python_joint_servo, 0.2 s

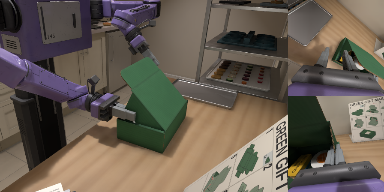R joints 87 38 48 117 -58 98 96, 551 -127 99, 99 11 -5, 11 -99 3, 6. L joints 94 50 82 135 10 109 81, 477 142 181, 68 11 -72, 38 -89 23, 43. Torso joints 817. Base. Camera 868 -621 443, -45 79 -43, 86 51 4
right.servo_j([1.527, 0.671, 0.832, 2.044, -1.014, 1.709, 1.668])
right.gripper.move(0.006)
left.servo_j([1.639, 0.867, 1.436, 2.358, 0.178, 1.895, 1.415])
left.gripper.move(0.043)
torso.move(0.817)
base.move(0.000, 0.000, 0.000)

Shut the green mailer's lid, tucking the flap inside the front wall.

right.servo_j([1.527, 0.672, 0.832, 2.045, -1.014, 1.707, 1.669])
right.gripper.move(0.000)
left.servo_j([1.643, 0.849, 1.656, 2.178, 0.524, 1.986, 1.496])
left.gripper.move(0.047)
